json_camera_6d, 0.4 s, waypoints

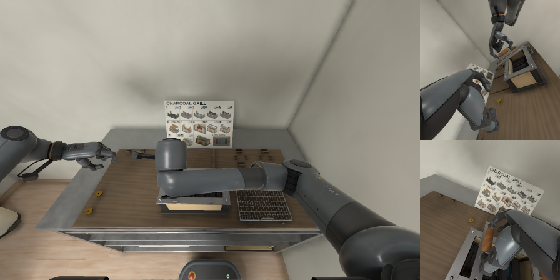R -147 106 538, -26 73 63, 11 -63 77, 37, tips 16 10 116, 27 82 117, 6 45 63, -13 42 57. L -403 95 559, 28 58 77, -86 50 -6, 23, tips 17 -19 108, 26 -73 109, 6 -44 74, -13 -40 66. Base. Head 0 45. Camera 694, 0 -71 -71
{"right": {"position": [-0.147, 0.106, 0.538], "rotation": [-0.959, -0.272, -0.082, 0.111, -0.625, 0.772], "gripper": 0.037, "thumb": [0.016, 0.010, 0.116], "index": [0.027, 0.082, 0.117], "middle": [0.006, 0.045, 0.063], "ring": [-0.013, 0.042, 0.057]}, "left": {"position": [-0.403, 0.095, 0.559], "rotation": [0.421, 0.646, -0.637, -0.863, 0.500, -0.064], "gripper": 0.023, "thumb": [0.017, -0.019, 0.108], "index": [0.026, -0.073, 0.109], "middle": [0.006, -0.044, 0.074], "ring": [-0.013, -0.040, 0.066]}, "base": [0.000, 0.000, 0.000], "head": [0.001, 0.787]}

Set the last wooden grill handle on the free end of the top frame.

{"right": {"position": [-0.192, 0.145, 0.561], "rotation": [-0.956, -0.275, -0.100, 0.120, -0.682, 0.722], "gripper": 0.021, "thumb": [0.020, 0.024, 0.114], "index": [0.026, 0.069, 0.114], "middle": [0.006, 0.045, 0.063], "ring": [-0.013, 0.043, 0.056]}, "left": {"position": [-0.403, 0.095, 0.559], "rotation": [0.421, 0.646, -0.637, -0.863, 0.501, -0.063], "gripper": 0.023, "thumb": [0.017, -0.019, 0.108], "index": [0.027, -0.073, 0.108], "middle": [0.006, -0.044, 0.074], "ring": [-0.013, -0.041, 0.066]}, "base": [0.000, 0.000, 0.000], "head": [0.002, 0.789]}
